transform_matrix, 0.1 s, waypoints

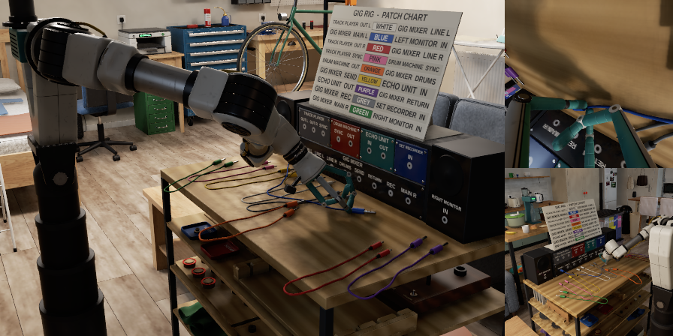R 653 -345 -8, 55 -39 -74, 42 89 -16, 27, tips 0 -10 175, -37 -21 124, -5 5 172. Base. Camera -212 -1421 569, 45 84 -31, 88 -48 -2
matrix: -0.726 0.417 0.547 0.653 0.224 0.895 -0.386 -0.345 -0.651 -0.158 -0.743 -0.008; gripper: 0.027; thumb: 0.000 -0.010 0.175; index: -0.037 -0.021 0.124; middle: -0.005 0.005 0.172
base: 0.000 0.000 0.000

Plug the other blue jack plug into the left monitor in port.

matrix: -0.726 0.418 0.546 0.653 0.225 0.895 -0.386 -0.346 -0.650 -0.157 -0.743 -0.009; gripper: 0.005; thumb: 0.000 -0.011 0.164; index: 0.007 0.005 0.165; middle: -0.011 0.005 0.165
base: 0.000 -0.001 0.000
